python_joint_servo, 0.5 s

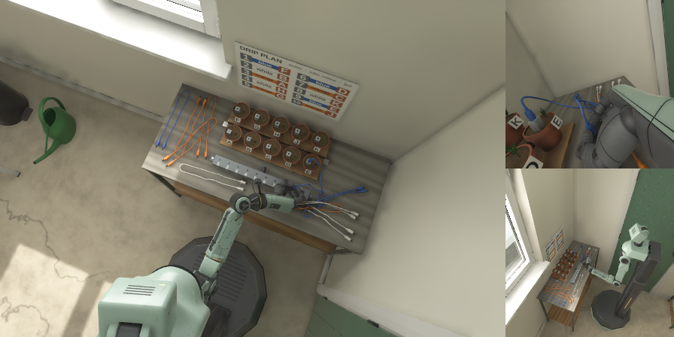R joints 3 -8 108 -58 -63 130, 570 -196 40, 81 -25 -53, -26 -96 7, 5, tips 27 39 128, 24 71 131, 8 54 76, -13 51 67. Torso joints 566. Base. Camera 231 -148 1519, 22 10 -97, 38 -92 0
arm.servo_j([0.053, -0.131, 1.886, -1.011, -1.101, 2.277])
arm.gripper.move(0.005)
arm.move_thumb(0.027, 0.039, 0.128)
arm.move_index(0.024, 0.071, 0.131)
arm.move_middle(0.008, 0.054, 0.076)
arm.move_ring(-0.013, 0.051, 0.067)
torso.move(0.566)
base.move(0.000, 0.000, 0.000)

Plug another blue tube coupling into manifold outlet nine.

arm.servo_j([0.055, -0.107, 1.925, -0.934, -1.189, 2.138])
arm.gripper.move(0.006)
arm.move_thumb(0.023, 0.038, 0.128)
arm.move_index(0.024, 0.074, 0.130)
arm.move_middle(0.008, 0.052, 0.087)
arm.move_ring(-0.013, 0.048, 0.078)
